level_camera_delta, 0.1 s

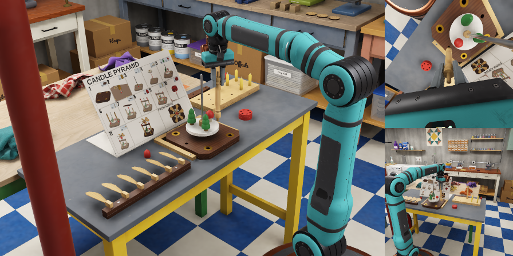R 74 696 1605, 0 100 0, -96 0 -29, 20. Base. Camera 904, -1 48 88, 100 3 0

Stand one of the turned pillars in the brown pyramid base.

R500508500500500500480 B500500500
